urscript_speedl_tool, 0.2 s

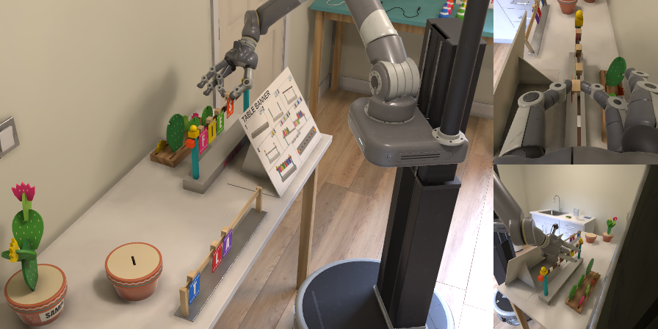R -55 957 1856, -33 64 -70, -90 -1 43, 9, tips 0 -17 175, 30 95 176, 0 16 177, -30 94 176. Base. Camera 2001, 0 56 83, 100 -1 0

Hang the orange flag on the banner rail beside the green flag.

speedl(in_tool([-0.031, 0.016, 0.019, 0.00, 0.00, 0.00]), a=5)
rq_move(255)
set_thumb([0.000, 0.000, 0.000])
set_index([0.000, 0.000, 0.000])
set_middle([0.000, 0.000, 0.000])
set_ring([0.000, 0.000, 0.000])
set_base([0.000, 0.000, 0.00])
